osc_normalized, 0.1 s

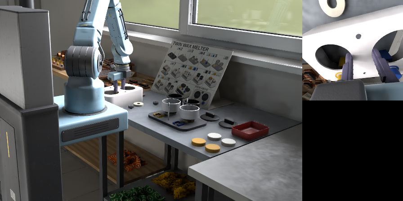R 417 272 71, 0 1 -100, -99 -17 0, 36. Base. Camera -598 -1191 556, 61 74 -29, 78 -63 2

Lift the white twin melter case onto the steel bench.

[0.000, 0.000, 0.000, 0.000, 0.000, 0.000, -0.30, 0.000, 0.000, 0.000]
